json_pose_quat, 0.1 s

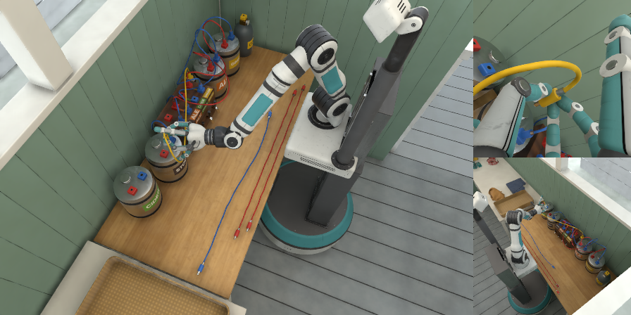R 573 405 367, 95 28 -15, 29 -96 4, 13, tips 0 -14 145, 101 -33 139, 7 13 144, -7 13 146, -111 -35 130. Base. Camera 65 958 1395, 20 -47 -86, -92 -38 0
{"arm": {"position": [0.573, 0.405, 0.367], "rotation": [0.079, -0.748, -0.125, -0.647], "gripper": 0.013, "thumb": [0.000, -0.014, 0.145], "index": [0.101, -0.033, 0.139], "middle": [0.007, 0.013, 0.144], "ring": [-0.007, 0.013, 0.146], "little": [-0.111, -0.035, 0.130]}, "base": [0.000, 0.000, 0.000]}

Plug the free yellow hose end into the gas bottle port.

{"arm": {"position": [0.597, 0.401, 0.312], "rotation": [0.097, -0.743, -0.080, -0.657], "gripper": 0.017, "thumb": [0.000, 0.018, 0.118], "index": [0.101, -0.032, 0.139], "middle": [-0.008, -0.012, 0.123], "ring": [0.010, -0.015, 0.121], "little": [-0.111, -0.036, 0.129]}}
